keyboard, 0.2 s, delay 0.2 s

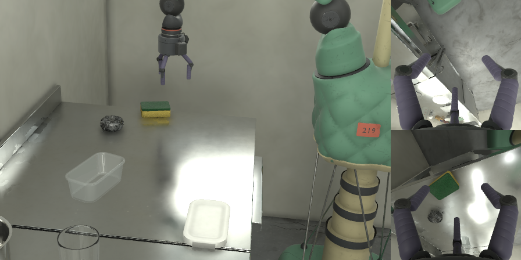R -53 614 1697, 1 100 0, 99 -1 12, 102. L 491 415 1136, 0 100 0, 99 0 -12, 102. Camera 1557, 2 42 91, 100 -4 0

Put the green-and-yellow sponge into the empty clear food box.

R> f2
